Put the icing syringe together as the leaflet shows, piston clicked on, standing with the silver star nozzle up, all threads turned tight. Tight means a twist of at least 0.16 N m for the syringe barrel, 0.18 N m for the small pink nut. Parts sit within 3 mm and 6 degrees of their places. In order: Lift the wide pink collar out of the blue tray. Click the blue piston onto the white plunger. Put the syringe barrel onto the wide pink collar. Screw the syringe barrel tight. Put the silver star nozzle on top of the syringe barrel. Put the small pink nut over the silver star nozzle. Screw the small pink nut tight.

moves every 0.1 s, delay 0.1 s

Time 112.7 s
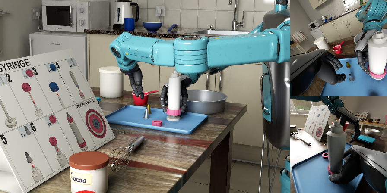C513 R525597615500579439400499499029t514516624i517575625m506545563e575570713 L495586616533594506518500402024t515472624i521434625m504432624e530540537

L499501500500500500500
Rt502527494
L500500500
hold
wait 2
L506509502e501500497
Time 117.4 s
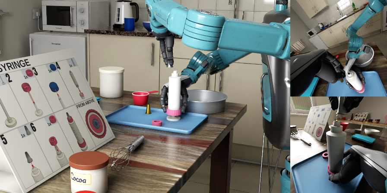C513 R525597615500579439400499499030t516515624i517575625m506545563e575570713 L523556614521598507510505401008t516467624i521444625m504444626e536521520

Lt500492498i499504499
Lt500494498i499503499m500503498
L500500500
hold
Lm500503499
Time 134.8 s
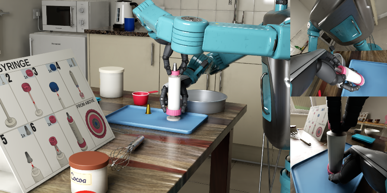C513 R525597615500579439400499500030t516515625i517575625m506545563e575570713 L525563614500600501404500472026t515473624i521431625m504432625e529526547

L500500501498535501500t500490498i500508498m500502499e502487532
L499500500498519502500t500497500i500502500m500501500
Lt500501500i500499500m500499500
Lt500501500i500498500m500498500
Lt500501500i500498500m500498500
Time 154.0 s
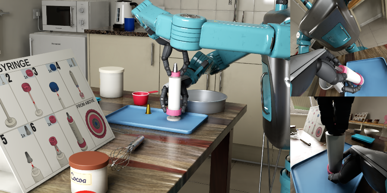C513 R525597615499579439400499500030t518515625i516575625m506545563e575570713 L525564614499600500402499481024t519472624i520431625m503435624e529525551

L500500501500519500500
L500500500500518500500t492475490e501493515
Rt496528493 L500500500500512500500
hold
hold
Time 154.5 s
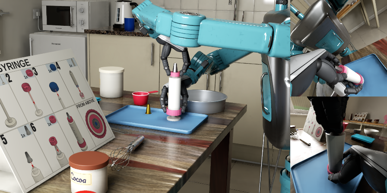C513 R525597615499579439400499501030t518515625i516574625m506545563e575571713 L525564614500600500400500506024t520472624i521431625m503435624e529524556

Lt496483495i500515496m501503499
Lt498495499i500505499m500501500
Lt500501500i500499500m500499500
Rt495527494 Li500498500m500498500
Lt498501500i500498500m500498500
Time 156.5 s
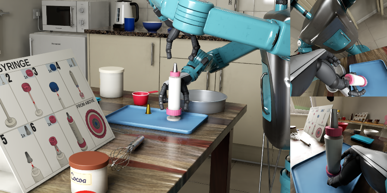C513 R525594617500579439400500500044t515506624i515587625m506544574e576568715 L531549609487599509404490472060t515491624i521416626m504415626e533514532

R500482515 L523495482516467505500
R500479519 L523495482516471504500
R499475526 L520495484512480502500
R500473532 L517496487507489501500
R499476530 L510498493
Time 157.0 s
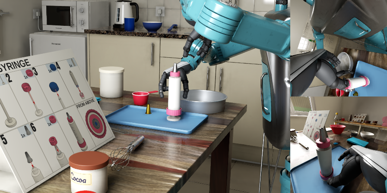C513 R525585626500579439400499500044t515506624i515587625m506543574e578561722 L540546601472593522428495431060t515491624i521416626m504415626e544515508

R500482522
R500491512 L500500500500500499500
hold
hold
hold
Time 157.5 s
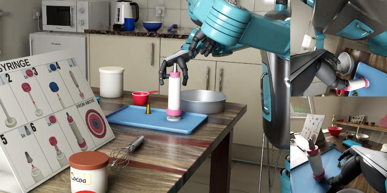C513 R525577635500579439400499500044t515506624i515587625m506543574e583555729 L543546600471593523431497428060t515491624i521416626m504415626e546515505

hold
hold
hold
hold
hold
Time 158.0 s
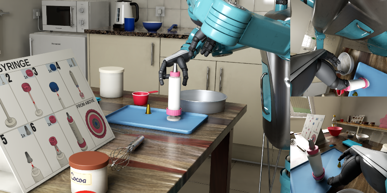C513 R525577635500579439400500500044t515506624i515587625m506543574e583555729 L543546600471593523431497428060t515491624i521416626m504415626e546515505

hold
hold
hold
hold
hold
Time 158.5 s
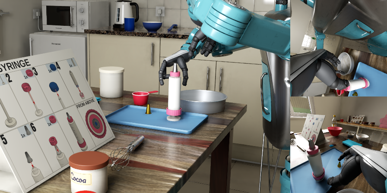C513 R525577635500579439400500500044t515506624i515587625m506543574e583555729 L543546600471593523431497428060t515491624i521416626m504415626e546515505

done
